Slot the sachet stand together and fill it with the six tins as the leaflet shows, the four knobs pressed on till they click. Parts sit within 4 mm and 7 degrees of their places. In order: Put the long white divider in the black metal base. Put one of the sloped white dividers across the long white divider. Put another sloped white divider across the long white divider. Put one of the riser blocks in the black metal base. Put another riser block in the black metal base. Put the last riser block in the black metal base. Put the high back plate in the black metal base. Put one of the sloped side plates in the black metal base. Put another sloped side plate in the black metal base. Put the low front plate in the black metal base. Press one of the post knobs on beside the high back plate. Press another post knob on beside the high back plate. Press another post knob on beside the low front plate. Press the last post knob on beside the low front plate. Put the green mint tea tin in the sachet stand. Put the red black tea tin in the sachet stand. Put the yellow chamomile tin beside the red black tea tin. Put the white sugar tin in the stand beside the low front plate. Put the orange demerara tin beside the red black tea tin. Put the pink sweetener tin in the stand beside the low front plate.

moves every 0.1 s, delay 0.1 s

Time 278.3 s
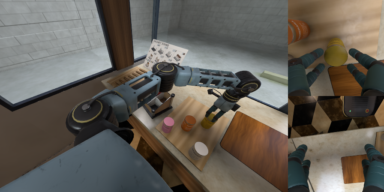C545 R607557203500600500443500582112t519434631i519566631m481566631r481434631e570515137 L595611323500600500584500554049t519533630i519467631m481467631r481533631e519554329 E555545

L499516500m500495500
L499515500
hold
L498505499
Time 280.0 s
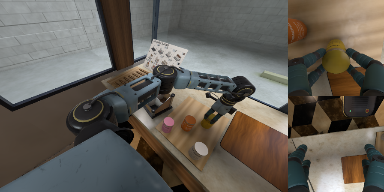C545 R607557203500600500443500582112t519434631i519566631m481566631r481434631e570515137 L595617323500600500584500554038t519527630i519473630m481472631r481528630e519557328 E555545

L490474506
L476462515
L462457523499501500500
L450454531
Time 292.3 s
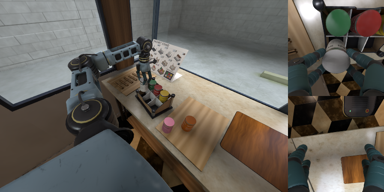C545 R607557203500600500443500582112t519434631i519566631m481566631r481434631e571515137 L501596383500600500551500414039t519527630i519473631m481473630r481528630e438553341 E555545

L500525496
L500537496
L500541497
L499540498
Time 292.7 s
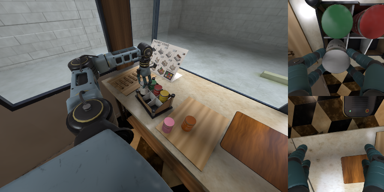C545 R607557203500600500443500582112t519434631i519566631m481566631r481434631e571515137 L501607383499600500551501414039t519527630i519473631m481473630r481528630e438554340 E555545

L499535499
L499523499
hold
hold
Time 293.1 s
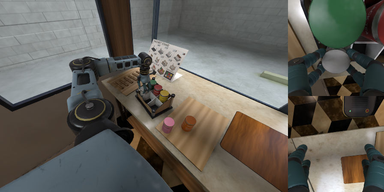C545 R607557203500600500443500582112t519434631i519566631m481566631r481434631e571515137 L501616383499600500551501414038t519527630i519473631m481473630r481528630e438555340 E555545

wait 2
L500501499t500492498i501514496m501514496r501487497
Lt500497499i500505499m500505499r500496499
Lt500501500i500499500m500499500r500501500
L499499499t500503500i500497500m500497500r500503500
L499488499t500504500i500497500m500496500r500504500
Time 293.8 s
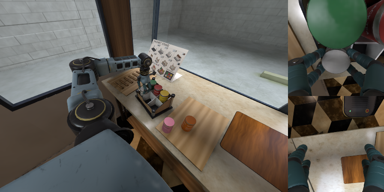C545 R607557203500600500443500582112t519434631i519566631m481566631r481434631e571515137 L501616383499600501551501414042t519529630i519470631m481471630r481529630e438555341 E555545

L501474498r500503500
L509458490i500498500
L519450479i500498500
L535457465500499500500t500501501m500499501
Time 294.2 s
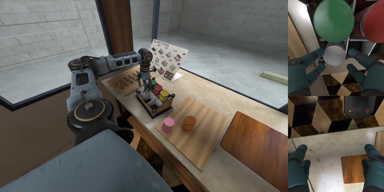C545 R607557203500600500443500582112t519434631i519566631m481566631r481434631e571515137 L504605380499600501551501414047t519532630i519468631m481468630r481532630e438554341 E555545

L547470453r500501501
Re500500500 L555482444e532494514
L558489441499499500500m500499500
L559494439
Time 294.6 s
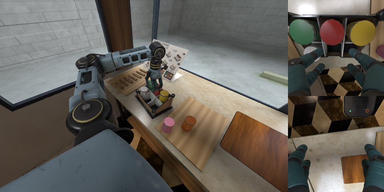C545 R607557203500600500443500582112t519434631i519566631m481566631r481434631e571515137 L520597363499600501552501414049t519533631i519467631m481467631r481533631e447552345 E555545

L559499439
L559505439499499499500
L559511439
L558516439499499499500e561500503
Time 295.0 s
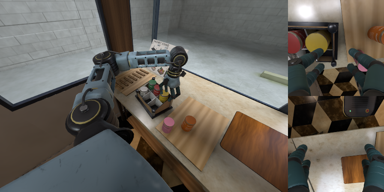C545 R607557203500600500443500582112t519434631i519566631m481566631r481434631e571515137 L540598344499600501553501415049t519533631i519467631m481467631r481533631e465551349 E555545

L557520440e563501498
L554521444e563501493
L549522449500499498500
L536522462
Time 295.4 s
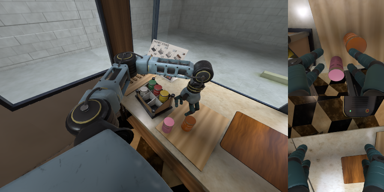C545 R607557203500600500443500582112t519434631i519566631m481566631r481434631e570515137 L558605325499600500553501415049t519533631i519467631m481467631r481533631e486552347 E555545

L522523475
L511517488
L504510495
hold
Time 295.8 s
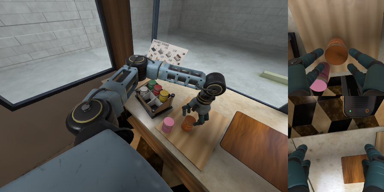C545 R607557203500600500443500582112t519434631i519566631m481566631r481434631e570515137 L564611319500600500554500416049t519533631i519467631m481467631r481533631e493554345 E555545

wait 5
L499499501
hold
hold
hold
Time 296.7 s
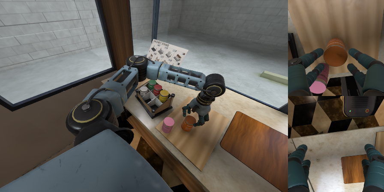C545 R607557203500600500443500582112t519434631i519566631m481566631r481434631e570515137 L564611319500600500554500416049t519533631i519467631m481467631r481533631e492554345 E555545

L498511500t500505500i500495500m500495500r500505500
L497521500499500500500
L497520500
hold
hold
